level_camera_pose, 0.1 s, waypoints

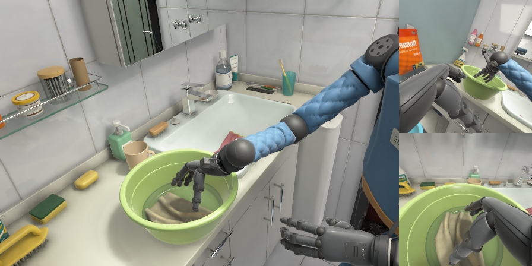R -88 601 649, -46 85 -25, -48 0 88, 96, tips 17 -13 122, 29 106 124, 6 107 125, -18 107 121. L 198 554 476, -34 45 83, 94 23 26, 96, tips 17 13 122, 29 -106 124, 6 -107 125, -18 -107 121. Camera 1533, -4 53 85, 100 8 0
R478650412454585475452500588096t500500500i500500500m500500500r500500500 L550638369466545583594523526096t500500500i500500500m500500500r500500500

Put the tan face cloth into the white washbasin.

R477656412454585474452500587094t500504501i500496501m500495500r500495500 L549638369
